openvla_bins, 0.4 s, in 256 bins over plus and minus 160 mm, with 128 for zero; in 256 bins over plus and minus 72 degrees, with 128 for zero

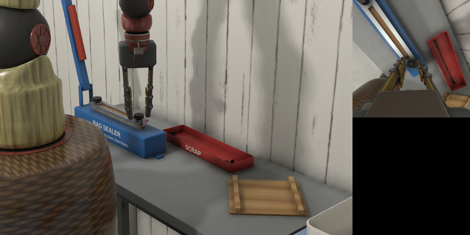R -98 -21 1479, 0 94 33, 99 -5 14, 34. Camera 576, 0 -94 -33

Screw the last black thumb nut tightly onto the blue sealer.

128 128 128 128 52 102 66
